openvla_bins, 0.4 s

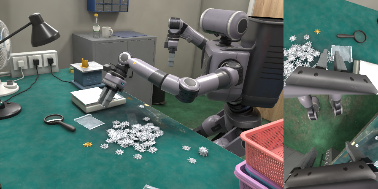R 164 -183 1396, -6 93 37, -13 36 -92, 94. L -165 34 1064, -48 88 -7, -67 -31 67, 24. Camera 1300, 5 -93 -37

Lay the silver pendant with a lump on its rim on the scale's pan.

128 128 128 128 128 128 255 102 105 181 126 178 149 0
